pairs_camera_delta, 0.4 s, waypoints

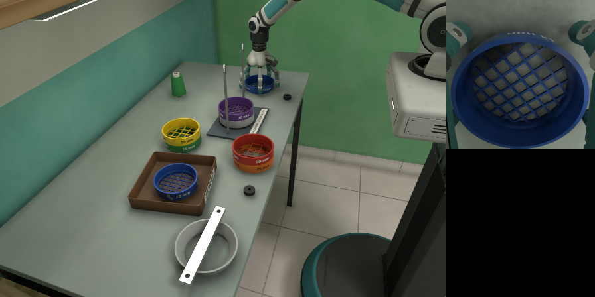R 159 -294 1410, 6 79 61, -94 -16 31, 148, tips 0 -81 147, 77 -25 146, 48 66 147, -48 66 147, -78 -25 147. Camera 671, -6 -79 -61

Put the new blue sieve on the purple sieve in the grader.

position x=+0 y=+0 z=+1 rotation rx=+0.2 ry=-0.1 rz=+0.1 grip=-14 thumb thumb_x=+0 thumb_y=+9 thumb_z=+0 index index_x=-9 index_y=+3 index_z=+0 middle middle_x=-5 middle_y=-6 middle_z=+0 ring ring_x=+5 ring_y=-6 ring_z=+0 little little_x=+8 little_y=+3 little_z=+0
